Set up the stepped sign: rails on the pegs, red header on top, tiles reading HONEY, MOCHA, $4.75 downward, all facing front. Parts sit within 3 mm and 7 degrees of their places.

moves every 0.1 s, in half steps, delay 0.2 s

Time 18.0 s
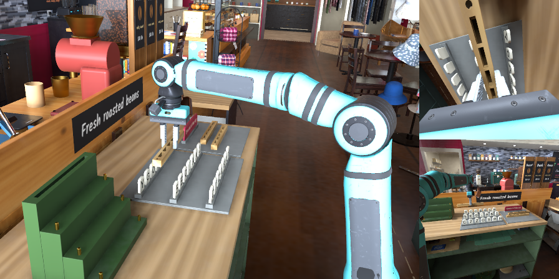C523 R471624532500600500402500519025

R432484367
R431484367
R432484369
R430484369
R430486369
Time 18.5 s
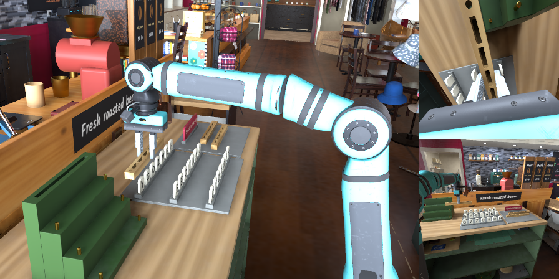C523 R457621506500600500402500519025

R429486367
R430486367
R430488369
R428492371
R434496380
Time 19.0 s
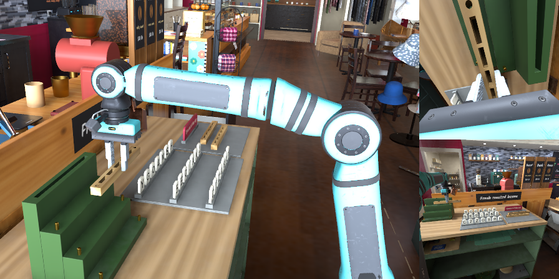C523 R443619479501600500402500519025

R441504395
R456510419
R472516448
R486514472
hold
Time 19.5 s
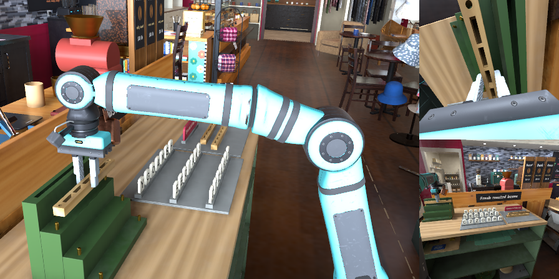C523 R431619458500600500402500519025

hold
hold
R502498500
hold
hold
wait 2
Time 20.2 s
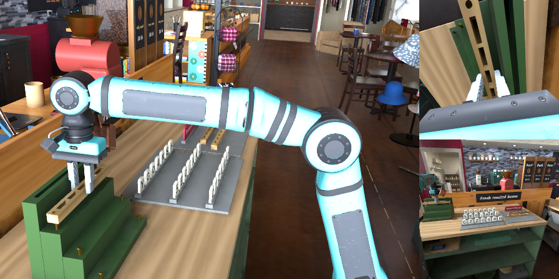C523 R430621456500600499402500519025

R505498503
R507498503
hold
R504496501
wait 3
R502498502502498502500
R502502500
R502506500
